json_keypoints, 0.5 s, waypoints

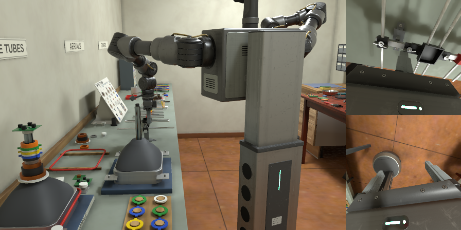R 398 -357 313, 0 -1 -100, 11 -99 1, 110. L 527 293 103, 0 0 -100, 94 -34 0, 0. Base. Camera -1028 754 516, 91 -35 -23, -36 -93 -2
{"right": {"points": [397.5, -356.1, 432.9, 390.2, -292.1, 312.5, 405.1, -421.3, 313.2]}, "left": {"points": [527.2, 293.1, 222.7, 536.7, 289.2, 102.7, 517.9, 296.0, 102.7]}, "base": [0.0, 0.0, 0.000]}

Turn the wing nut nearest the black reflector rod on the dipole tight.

{"right": {"points": [397.3, -356.4, 432.8, 390.1, -292.5, 312.4, 404.3, -421.7, 313.1]}, "left": {"points": [546.0, 319.1, 222.7, 555.8, 315.4, 102.8, 536.6, 322.4, 102.7]}, "base": [-0.1, 0.0, 0.001]}
